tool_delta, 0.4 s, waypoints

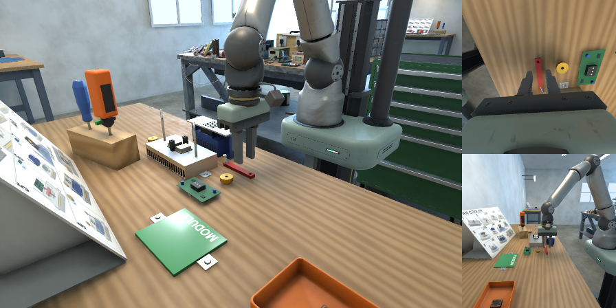R 24 272 575, 0 100 0, -74 0 -67, 27. Base. Camera 321, -1 42 91, 100 2 0

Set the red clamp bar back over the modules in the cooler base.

R499500533 B500500500
